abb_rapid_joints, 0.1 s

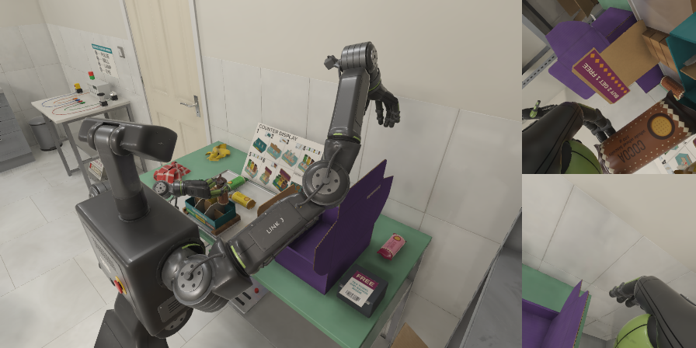R joints 121 22 -66 43 -116 102 -155, 601 -259 1380, 0 0 -100, 98 -19 0, 96, tips 15 -12 123, 21 106 124, 4 106 125, -13 107 122, -28 104 102. L joints -10 14 24 130 83 -57 -138, 449 250 1037, 100 -1 0, 1 100 2, 49, tips 15 -14 124, 24 -78 125, 7 -78 125, -10 -43 56, -22 -41 51. Torso joints 453. Base. Camera -162 -596 1732, 60 60 -54, 70 -72 -2
T_ROB_R: MoveAbsJ [120.9,22.4,-66.5,42.7,-115.9,102.1,-154.9], vmax, fine, tool0;
T_ROB_R: g_MoveTo 96.0;
T_ROB_R: Set_thumb [15.0,-12.0,123.1];
T_ROB_R: Set_index [21.1,105.6,124.2];
T_ROB_R: Set_middle [4.0,106.3,125.3];
T_ROB_R: Set_ring [-12.5,106.7,121.6];
T_ROB_R: Set_little [-28.1,104.4,102.2];
T_ROB_L: MoveAbsJ [-9.6,14.0,24.0,129.5,82.7,-57.3,-138.0], vmax, fine, tool0;
T_ROB_L: g_MoveTo 48.8;
T_ROB_L: Set_thumb [14.9,-14.0,124.5];
T_ROB_L: Set_index [23.6,-77.8,125.2];
T_ROB_L: Set_middle [6.8,-77.8,125.0];
T_ROB_L: Set_ring [-9.7,-42.6,55.7];
T_ROB_L: Set_little [-21.8,-41.4,50.8];
Set_torso [452.6];
Set_base [0.0,0.0,0.0];

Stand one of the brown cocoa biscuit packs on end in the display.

T_ROB_R: MoveAbsJ [120.9,22.3,-66.5,42.6,-115.9,102.1,-155.0], vmax, fine, tool0;
T_ROB_R: Set_thumb [14.9,-12.0,123.1];
T_ROB_L: MoveAbsJ [-11.1,12.6,23.2,127.4,83.6,-56.0,-142.3], vmax, fine, tool0;
T_ROB_L: g_MoveTo 34.0;
T_ROB_L: Set_thumb [16.3,-44.0,117.5];
T_ROB_L: Set_index [22.3,-62.4,122.4];
T_ROB_L: Set_middle [6.2,-62.3,121.3];
T_ROB_L: Set_ring [-9.9,-42.0,56.1];
T_ROB_L: Set_little [-21.5,-41.4,50.8];
Set_base [0.0,-0.1,0.0];
